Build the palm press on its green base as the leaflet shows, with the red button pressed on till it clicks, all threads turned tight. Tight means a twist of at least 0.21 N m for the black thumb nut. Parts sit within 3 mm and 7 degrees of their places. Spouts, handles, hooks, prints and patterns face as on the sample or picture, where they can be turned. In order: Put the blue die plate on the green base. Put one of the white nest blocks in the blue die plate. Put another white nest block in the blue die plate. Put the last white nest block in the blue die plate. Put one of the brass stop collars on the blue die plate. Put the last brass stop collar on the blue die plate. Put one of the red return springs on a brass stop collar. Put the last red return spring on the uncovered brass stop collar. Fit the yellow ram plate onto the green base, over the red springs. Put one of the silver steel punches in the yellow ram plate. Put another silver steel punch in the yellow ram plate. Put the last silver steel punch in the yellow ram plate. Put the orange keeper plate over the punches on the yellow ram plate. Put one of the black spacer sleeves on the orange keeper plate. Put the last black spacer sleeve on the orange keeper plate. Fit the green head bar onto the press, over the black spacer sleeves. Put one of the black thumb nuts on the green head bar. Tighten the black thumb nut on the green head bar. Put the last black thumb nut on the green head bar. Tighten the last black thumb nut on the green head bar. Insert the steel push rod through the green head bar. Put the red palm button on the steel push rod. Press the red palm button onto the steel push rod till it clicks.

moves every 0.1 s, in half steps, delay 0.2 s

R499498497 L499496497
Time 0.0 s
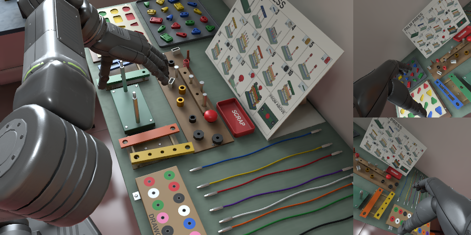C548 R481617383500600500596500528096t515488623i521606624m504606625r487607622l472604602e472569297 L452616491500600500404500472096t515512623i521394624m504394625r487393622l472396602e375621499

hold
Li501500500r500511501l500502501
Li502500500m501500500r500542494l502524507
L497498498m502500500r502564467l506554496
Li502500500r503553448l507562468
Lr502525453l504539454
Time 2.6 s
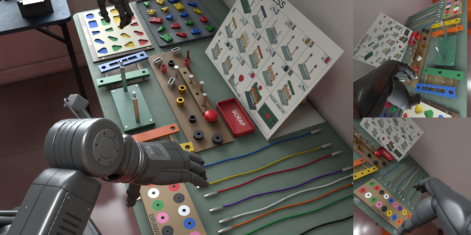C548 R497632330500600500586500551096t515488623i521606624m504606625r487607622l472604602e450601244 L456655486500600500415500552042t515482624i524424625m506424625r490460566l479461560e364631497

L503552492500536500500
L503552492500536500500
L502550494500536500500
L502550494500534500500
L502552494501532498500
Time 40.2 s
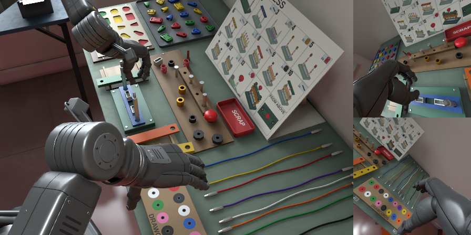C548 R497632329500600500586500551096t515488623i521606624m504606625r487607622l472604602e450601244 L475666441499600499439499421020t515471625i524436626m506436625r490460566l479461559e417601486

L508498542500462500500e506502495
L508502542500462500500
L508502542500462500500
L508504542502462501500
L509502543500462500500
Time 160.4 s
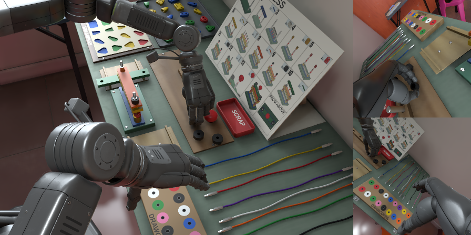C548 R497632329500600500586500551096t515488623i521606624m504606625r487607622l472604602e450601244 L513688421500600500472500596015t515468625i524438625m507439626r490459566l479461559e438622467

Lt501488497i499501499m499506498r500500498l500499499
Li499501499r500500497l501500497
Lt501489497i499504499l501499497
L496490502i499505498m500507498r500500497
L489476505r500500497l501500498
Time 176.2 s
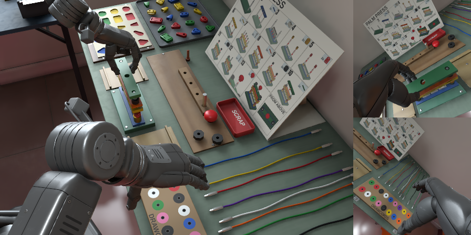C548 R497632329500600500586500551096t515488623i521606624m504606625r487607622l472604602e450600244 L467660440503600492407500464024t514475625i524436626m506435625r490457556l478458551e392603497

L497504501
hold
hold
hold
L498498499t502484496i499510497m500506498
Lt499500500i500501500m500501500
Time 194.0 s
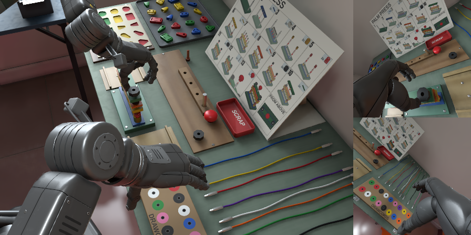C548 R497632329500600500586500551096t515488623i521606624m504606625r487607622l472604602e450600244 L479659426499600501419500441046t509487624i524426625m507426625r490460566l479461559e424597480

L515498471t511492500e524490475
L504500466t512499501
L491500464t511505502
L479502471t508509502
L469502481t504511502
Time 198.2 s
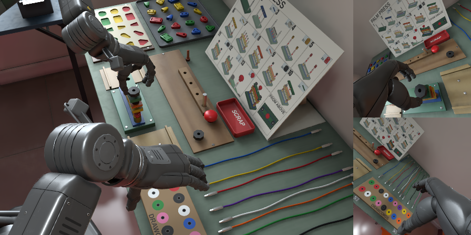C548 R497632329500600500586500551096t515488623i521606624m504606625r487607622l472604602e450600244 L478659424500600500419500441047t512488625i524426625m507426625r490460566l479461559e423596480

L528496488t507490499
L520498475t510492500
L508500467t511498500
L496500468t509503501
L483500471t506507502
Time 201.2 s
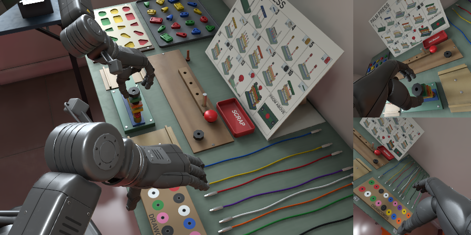C548 R497632329500600500586500551096t515488623i521606624m504606625r487607622l472604602e450600244 L476659422500600500419500441047t517487625i524426625m507426625r490460566l479461559e424596479

L526498511t498491499
L528498498t501489499
L528496488t505489499
L520496478t510490500
L510498468t512494500
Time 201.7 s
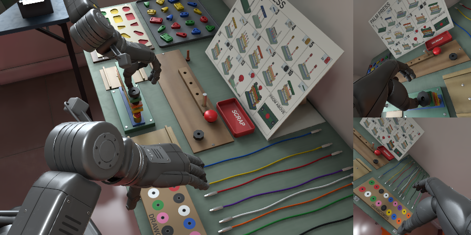C548 R497632330500600500586500551096t515488623i521606624m504606625r487607622l472604602e450600244 L481659425499600500419499441042t505483623i524426625m507426625r490460566l479461559e425597479

L498500464t512501501
L484500467t509506502e518492481
L474500477t505509502
L468500490t501510502
L469500503t498508501
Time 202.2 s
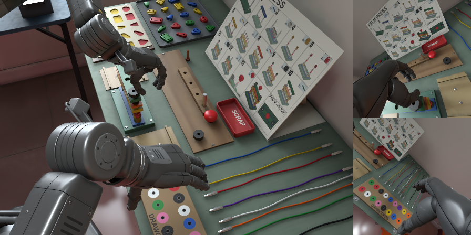C548 R497632329500600500586500551096t515488623i521606624m504606625r487607622l472604602e450601244 L483659418500600500419500441031t521472623i524426625m507426625r490460566l479461559e429596475

L473498511t496506501
L475498505t494506500
L476498496t493503500
L487498494t495500499
L495498497t498497500
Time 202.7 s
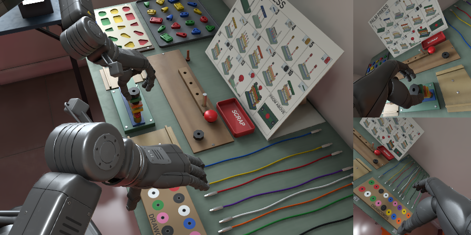C548 R497632329500600500586500551096t515488623i521606624m504606625r487607622l472604602e450601244 L475659418500600500419500441043t518483625i524426625m507426625r490460566l479461559e427596476

hold
hold
Lt500499500
hold
hold
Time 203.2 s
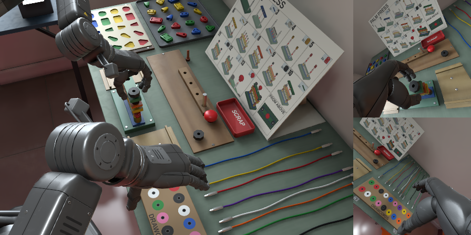C548 R497632329500600500586500551096t515488623i521606624m504606625r487607622l472604602e450601244 L475659418500600500419500441040t515481625i524426625m507426625r490460566l479461559e428596476

L497498501500470500500t500494500i500505500m500504500
L497500501500444500500e538486456
L498500499500456500500i500505500m500504500e528478463
L498498499t500495500i500505500m500504500e510480482
Lt500495500i500505500m500504500e502490494
L496498502501504498500t500495500i500505500m500504500
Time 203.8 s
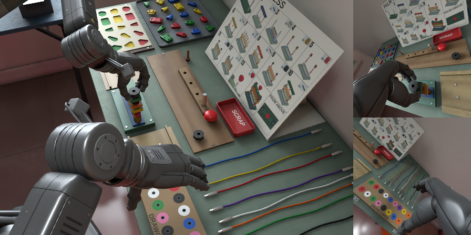C548 R497632329500600500586500551096t515488623i521606624m504606625r487607622l472604602e450601244 L475659417500600500439500421028t515475625i524431625m507431625r490460566l479461559e433593470

L497498501501520498500t500500499i500501500m500505500
L497498501500538500500t500492498i499504499m500503499
L497498501500560500500t501479493i498511497m499508497r500500498l500499498
L497498501500576500500t502473491i498513496m499510495r500500497l501500497
L497498501500580500500t502475492i499513496
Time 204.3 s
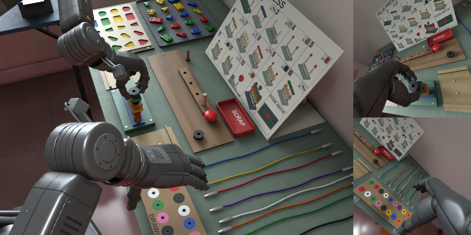C548 R497632329500600500586500551096t515488623i521606624m504606625r487607622l472604602e450601244 L474659417500600500420500440023t516472624i523434626m506434625r490460565l479461559e428593475

L499498502498580499500i499514496m500510496r500500497l501500498
L499496502498568499500r500500497l500500498
L499496502498552499500l500500498
L500496500500528500500r500500497l500500498
hold
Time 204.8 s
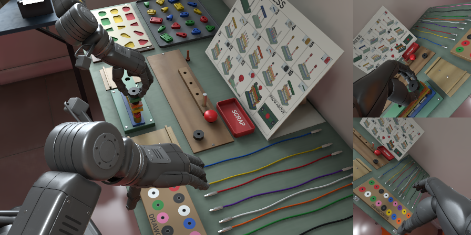C548 R497632329500600500586500551096t515488623i521606624m504606625r487607622l472604602e450601244 L474659418500600500400500501022t515471624i524434626m506434625r490460561l479461555e413597488

Lt501474490i498515495m500510496r500499497l500499498
Lt502470488i497516494m500512495l500499498
L498498499501504498500t503466485i497518493m500514494r500499498
L498498499501520498500r500499498l500499499e488498506
L498496499500540500500l500499499
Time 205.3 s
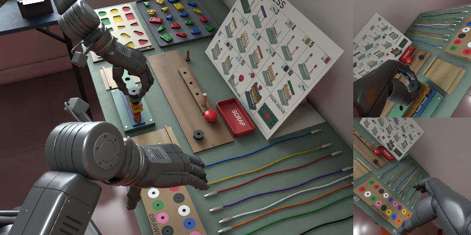C548 R497632329500600500586500551096t515488623i521606624m504606625r487607622l472604602e450601244 L474659418500600500400500506021t515471624i524435625m506435624r490459558l478460552e412598488

L498498499499558502500r500499499e470500516
L498498499499570502500e472494512
L498498499500574500500
L498496499499574497500t503471489i498516495m499512495r500499499
L498496499498572499500t502476491i498513496m499509496l500499499
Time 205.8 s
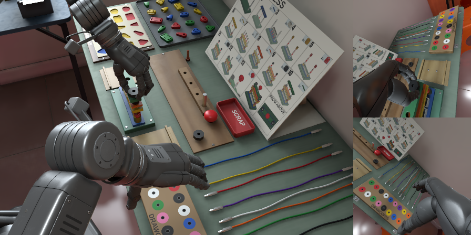C548 R497632330500600500586500551096t515488623i521606624m504606625r487607622l472604602e450600244 L474659418499600501417499556021t515471624i524435625m507435624r490458556l478459551e406597491

L499496497498564499500
L498496496498550499500t501472490i497515495m500510496
L497496498500530500500t501469487i498517494m500511495
Lt500466485i498519493m500512495
hold
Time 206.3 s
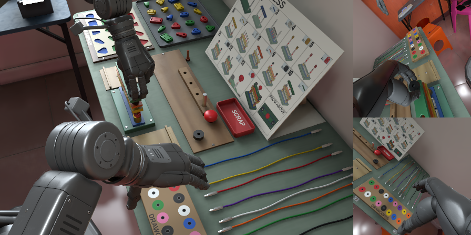C548 R497632330500600500586500551096t515488623i521606624m504606625r487607622l472604602e450600244 L475659418500600500453500588021t518471624i523434625m505436624r490457555l478458550e408603491

hold
L498496496501520498500t499467486
L498496496501544498500
L498496496500566500500
L497496498500578500500e550520474
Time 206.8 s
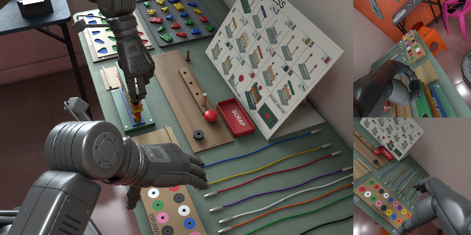C548 R497632330500600500586500551096t515488623i521606624m504606625r487607622l472604602e450600244 L475659418500600500468500595020t519471624i525435625m505436624r490457555l478458550e410604490

L495496497500572500500t496467486
L493496495500556500500
L492496497502534501500t492467486
L492496497502514501500
Lt490467486
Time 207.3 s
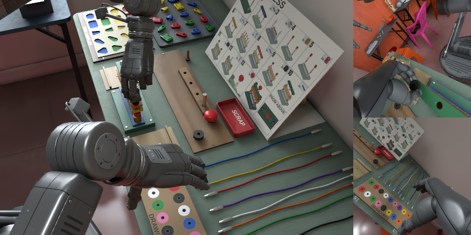C548 R497632329500600500586500551096t515488623i521606624m504606625r487607622l472604602e450601244 L475659418500600500519500598019t523470624i524435625m505438624r490457555l478458550e420608485

hold
Lt496476491i497514496m501508497
Lt496491498i499505499m501503499
Lt500501500i500499500m500499500
Lt499501500i501499500
Lt499501500i501498500m500498500
Lt500501500i500497500m500498500
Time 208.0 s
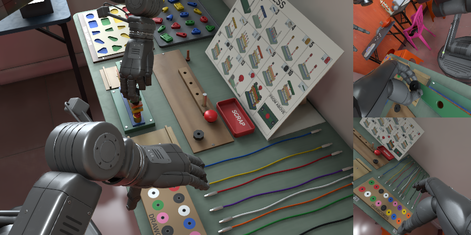C548 R497632329500600500586500551096t515488623i521606624m504606625r487607622l472604602e450601244 L474659417500600500521500598023t523473625i524434625m505436624r490457555l478458550e420608485

Lt499505499i500494500m500494500r500501502l500501501
Lt495508499i499492500m501492500l501503503
Lt493507499i499495500r500501505l500502504
Lt494503500m501496501r500501504l501502506
Lr500501506
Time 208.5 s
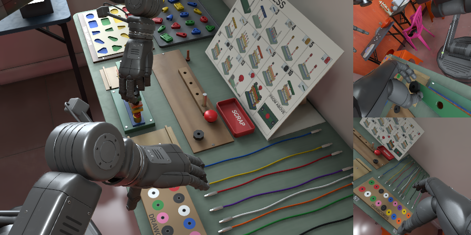C548 R497632329500600500586500551096t515488623i521606624m504606625r487607622l472604602e450601244 L474659417500600500521500598038t519480624i524426625m505428624r490458558l478460553e420608484

hold
Lt499500500m501499500r500501505l500500502
Li500499500r500500502
Lr500500502l500500502
L499496502
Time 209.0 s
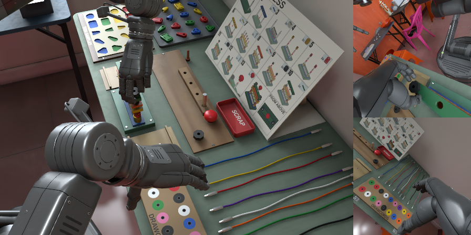C548 R497632329500600500586500551096t515488623i521606624m504606625r487607622l472604602e450601244 L474659417500600500521500598040t515481624i524426625m506426625r490460565l478461558e420608484

L502484501
L507474497500498500500
L526480491500494500500e517486485
L549494485500488500500e533492474
L570514480500480500500e540504467
L582532477500472500500e547514460
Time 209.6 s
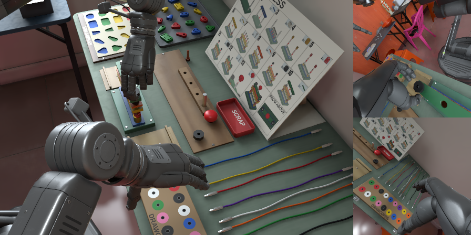C548 R497632329500600500586500551096t515488623i521606624m504606625r487607622l472604602e450600244 L479656416500600500518500598040t515481624i524425625m507426625r490460566l478461559e424606481

L586546477500470500500e548520455
L584552478499470497500
L581556478499468497500
L578560479499468497500
L569560482501472498500
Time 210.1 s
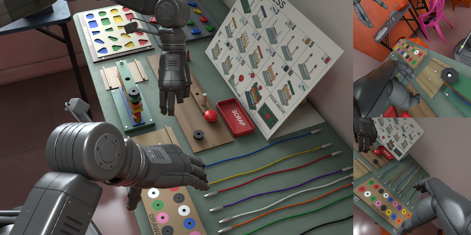C548 R497632329500600500586500551096t515488623i521606624m504606625r487607622l472604602e450601244 L501666410500600500493500600040t515481624i524425625m507426625r490460566l478461559e436612469

L557556484501476498500e529528454
L537546489499486497500e521522466
L518534495499494497500
L507516500
L502504501
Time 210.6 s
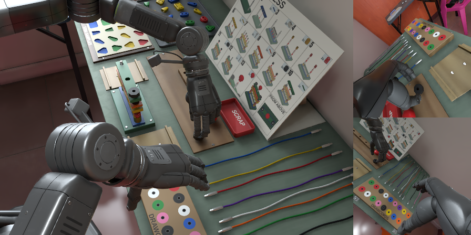C548 R497632329500600500586500551096t515488623i521606624m504606625r487607622l472604602e450601244 L516681405500600500473500596040t515481624i524425625m507426625r490460566l478461559e443619459

hold
hold
hold
L496508502
L496518502500498500500
L496524502
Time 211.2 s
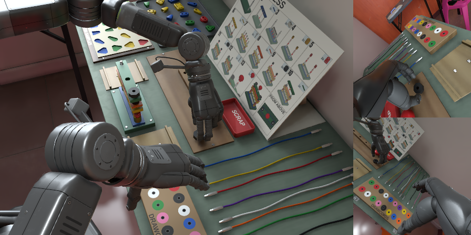C548 R497632329500600500586500551096t515488623i521606624m504606625r487607622l472604602e450601244 L517683405500600500472500596040t515481624i524425625m507426625r490460566l478461559e443620459

L496520502
L497512501
hold
hold
hold
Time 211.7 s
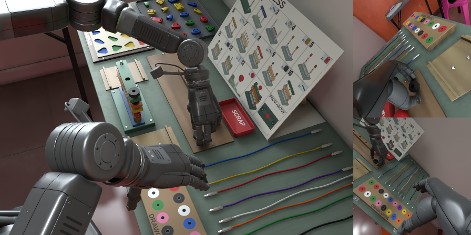C548 R497632329500600500586500551096t515488623i521606624m504606625r487607622l472604602e450601244 L517688405500600500472500596040t515481624i524425625m507426625r490460566l478461559e443623458

hold
hold
L499496502
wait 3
Lt500496500i500504500m500505500
hold
Lt500496500i500504500m500505500
Lt500497500i500504500m500505500
Lt500497500i500504500m500505500
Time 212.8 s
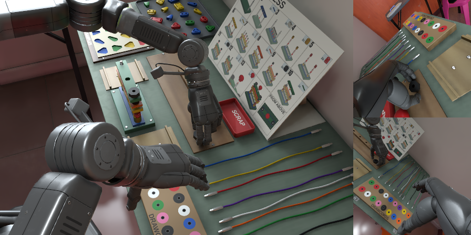C548 R497632329500600500586500551096t515488623i521606624m504606625r487607622l472604602e450601244 L517688405500600500472500596033t515478624i524429625m507430625r490460566l478461559e443623458

Li500504500m500505500
Lt499497500i500504500m500505500
Lt499501500i500504500m499500500
Li500504500
Lt500501500i500505500m500499499
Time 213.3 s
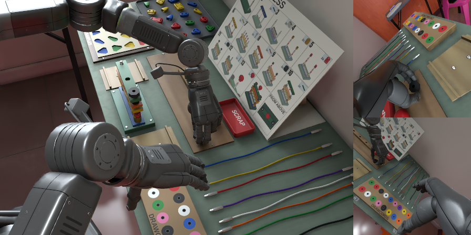C548 R497632329500600500586500551096t515488623i521606624m504606625r487607622l472604602e450601244 L517688405500600500472500596026t515476624i524434625m507435626r490460566l478461559e443623458

Lt500499500i500501500m500501500
Lt501492499i500502499m500504499r500500499l501500499
Lt501488498i499502499m500506499r500500497l501500497
Li499503499
L495490504t501489498i499505499m500505498r500500497
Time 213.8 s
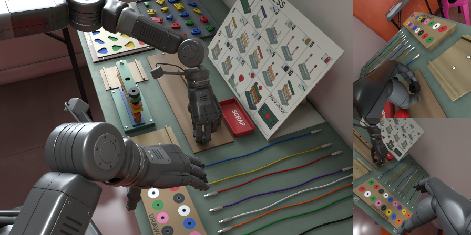C548 R497632329500600500586500551096t515488623i521606624m504606625r487607622l472604602e450601244 L517688405500600500472500596024t515476624i524437625m506436625r490460566l479461559e443623458

L489476509t501487497i499506498m500506497r500500497l501499497
L477460518500492500500t501486497i499507498m500507497
L461450531500484500500t501484496i499509498m500509497r500500497
L444444546500474500500r499500497l500500498e445444576
L432442553500468500500t501482495i499509497l500500498
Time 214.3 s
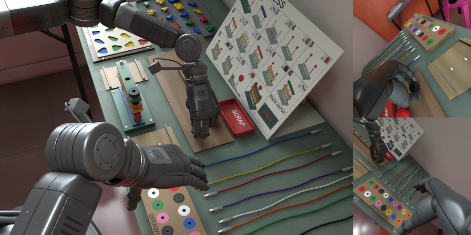C548 R497632329500600500586500551096t515488623i521606624m504606625r487607622l472604602e450601244 L514682408500600500468500595022t515474624i523437625m506436625r491460561l480460554e438618466

L428440555500464500500t502480494i498509497m499510496r500499497
L424444557499462502500t502478493i498510496m499511495r500499498l500499498
L426446558499462502500e410446559
L425448560499464502500r499499499e406452552
L423448558499464502500e404464543
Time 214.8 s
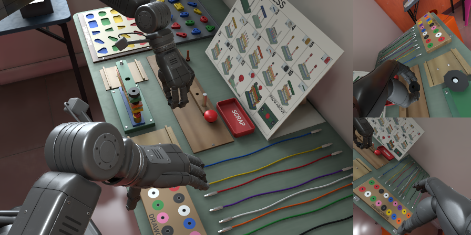C548 R497632329500600500586500551096t515488623i521606624m504606625r487607622l472604602e450601244 L495667423501600500440500580021t515474624i523438625m506436625r490459557l479460552e416602486

L422450560499462502500e397476540
L421454562499462502500r500498499l500499500e392488532
L423462561501464503500
L428470557502468501500
L436484550502476501500
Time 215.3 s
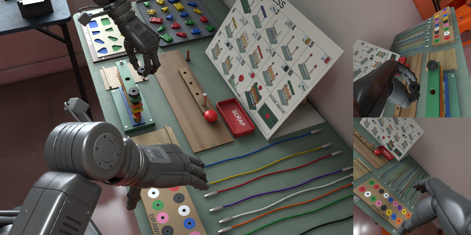C548 R497632329500600500586500551096t515488623i521606624m504606625r487607622l472604602e450600244 L475654439501600499416501554021t515474624i523438625m506437625r490458556l478459551e387597497

L451500539501486503500
L474516521501494503500
L490520508
hold
hold
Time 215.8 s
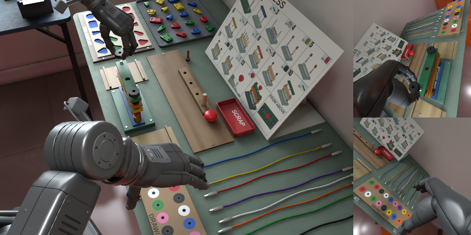C548 R497632330500600500586500551096t515488623i521606624m504606625r487607622l472604602e450600244 L462654449500600500408500540021t515474624i523438625m506437625r490457556l478458551e373602499

L498498499
hold
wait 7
L501500496499500497500
L502504494501500496500
L499506497
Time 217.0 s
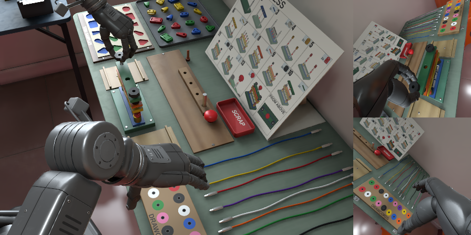C548 R497632330500600500586500551096t515488623i521606624m504606625r487607622l472604602e450600244 L463655449500600500408500540021t515474624i523438625m506437625r490457556l478458551e373602499

L498508499
L500510500
L500510500
hold
hold
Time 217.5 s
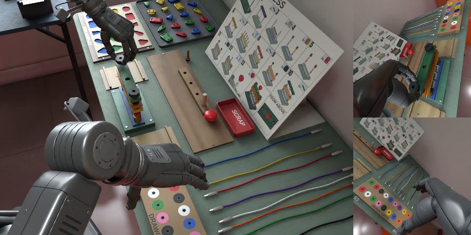C548 R497632330500600500586500551096t515488623i521606624m504606625r487607622l472604602e450600244 L463658449501600500409501540021t515474624i523438625m506437625r490457556l478458551e374603499

hold
L498500499500524500500
L497500501500550500500
L497500501500568500500
L498500499500576500500e533518498
L498500499500586500500
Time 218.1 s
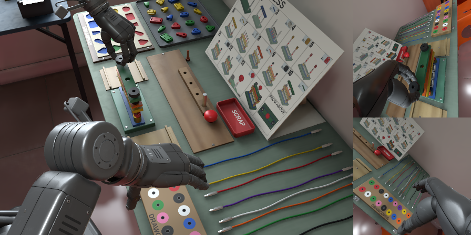C548 R497632329500600500586500551096t515488623i521606624m504606625r487607622l472604602e450600244 L463658449501600500420501561021t515474624i523438625m506437625r490457556l478458551e376603499

L497500501500596500500
L497500501500596500500
L498500499498578499500
L498500499498552499500
L497500498500526500500
